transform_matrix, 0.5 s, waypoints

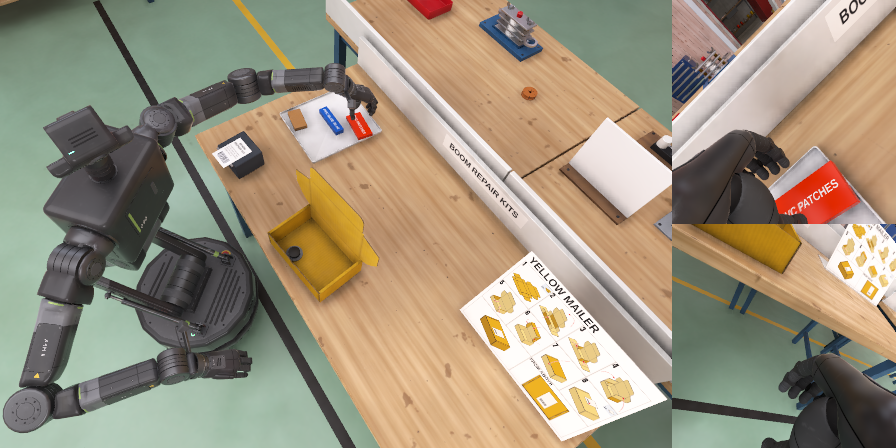R 414 -312 777, 0 3 -100, 90 43 1, 54, tips 15 13 124, 21 81 125, 4 82 126, -13 82 122, -27 84 109. L 584 616 878, 0 0 -100, -81 -59 0, 54, tips 15 -13 125, 21 -81 126, 4 -82 126, -13 -82 122, -28 -84 110. Base. Camera 743 -449 2060, -10 45 -89, 97 25 1
right matrix: -0.430 0.903 0.000 0.414 0.902 0.430 0.034 -0.312 0.031 0.014 -0.999 0.777; gripper: 0.054; thumb: 0.015 0.013 0.124; index: 0.021 0.081 0.125; middle: 0.004 0.082 0.126; ring: -0.013 0.082 0.122; little: -0.027 0.084 0.109
left matrix: 0.590 -0.807 -0.005 0.584 -0.807 -0.590 0.003 0.616 -0.005 0.002 -1.000 0.878; gripper: 0.054; thumb: 0.015 -0.013 0.125; index: 0.021 -0.081 0.126; middle: 0.004 -0.082 0.126; ring: -0.013 -0.082 0.122; little: -0.028 -0.084 0.110
base: 0.000 0.000 0.000

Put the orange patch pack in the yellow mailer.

right middle: 0.004 0.082 0.125; little: -0.027 0.085 0.109
left matrix: 0.550 -0.835 -0.003 0.587 -0.835 -0.550 -0.005 0.610 0.003 0.005 -1.000 0.815; gripper: 0.074; thumb: 0.015 -0.003 0.124; index: 0.021 -0.091 0.125; middle: 0.004 -0.092 0.125; ring: -0.013 -0.092 0.122; little: -0.028 -0.093 0.108
